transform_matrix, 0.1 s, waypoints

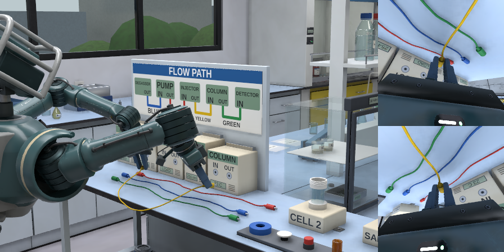R 514 -274 60, 43 -23 -87, 48 88 0, 14. L 513 35 59, 43 23 -87, -48 88 0, 14. Base. Camera -585 -1374 521, 67 72 -18, 73 -69 -1
right matrix: -0.765 0.480 0.429 0.514 0.419 0.877 -0.234 -0.274 -0.489 0.001 -0.872 0.060; gripper: 0.014
left matrix: -0.766 -0.478 0.429 0.513 -0.417 0.878 0.234 0.035 -0.489 0.001 -0.872 0.059; gripper: 0.014
base: 0.000 0.000 0.000

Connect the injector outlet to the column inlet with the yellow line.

right matrix: -0.821 0.337 0.460 0.530 0.294 0.942 -0.164 -0.253 -0.489 0.001 -0.872 0.065; gripper: 0.000
left matrix: -0.822 -0.327 0.466 0.531 -0.288 0.945 0.154 0.018 -0.491 -0.008 -0.871 0.062; gripper: 0.000
